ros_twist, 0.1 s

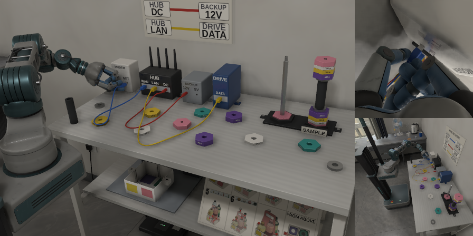R 668 170 853, 42 -77 -47, -1 -53 85, 0, tips 0 -20 160, -23 0 91, 0 -17 118, 9 0 141. Base. Camera -444 -808 1442, 75 48 -47, 50 -86 -7

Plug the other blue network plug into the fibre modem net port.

twist: {linear: {x: 0.019, y: -0.001, z: -0.003}, angular: {x: 0.00, y: 0.02, z: 0.09}}
gripper: {position: 0.000}
thumb: {thumb_x: 0.000, thumb_y: 0.000, thumb_z: 0.000}
index: {index_x: 0.000, index_y: 0.000, index_z: 0.000}
middle: {middle_x: 0.000, middle_y: 0.000, middle_z: 0.000}
ring: {ring_x: 0.000, ring_y: 0.000, ring_z: 0.000}
cmd_vel: {linear: {x: 0.000, y: 0.000}, angular: {z: 0.00}}
